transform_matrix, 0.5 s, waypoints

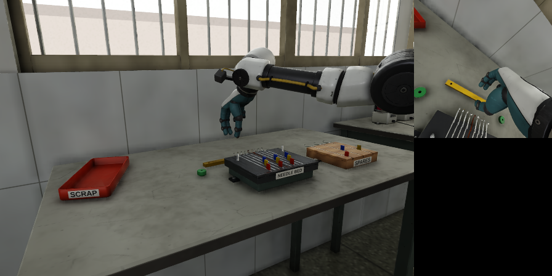R 555 -416 101, 0 0 -100, 82 -57 1, 34, tips 15 22 124, 24 71 126, 6 72 126, -10 40 66, -22 39 59. Base. Camera 247 289 267, 48 -85 -23, -87 -48 -4
matrix: 0.575 0.818 0.005 0.555 0.818 -0.575 -0.004 -0.416 -0.001 0.006 -1.000 0.101; gripper: 0.034; thumb: 0.015 0.022 0.124; index: 0.024 0.071 0.126; middle: 0.006 0.072 0.126; ring: -0.010 0.040 0.066; little: -0.022 0.039 0.059
base: 0.000 0.000 0.000

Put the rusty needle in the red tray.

matrix: 0.575 0.818 0.000 0.546 0.818 -0.575 -0.002 -0.410 -0.002 0.001 -1.000 0.118; index: 0.024 0.072 0.126; ring: -0.010 0.040 0.065; little: -0.021 0.039 0.059
